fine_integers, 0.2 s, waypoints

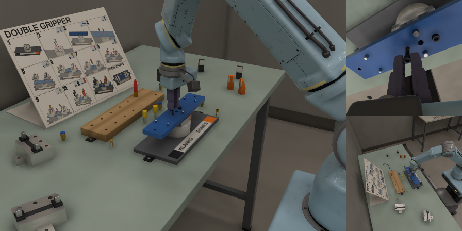R 532 -180 106, 0 -1 -100, -25 -97 0, 9. Base. Camera 94 651 549, 41 -79 -45, -88 -47 2
53198,-18005,10558,31108,-4020,11,876,0,0,0

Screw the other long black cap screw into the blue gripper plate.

53198,-18036,10113,31115,-4025,21,0,0,0,0
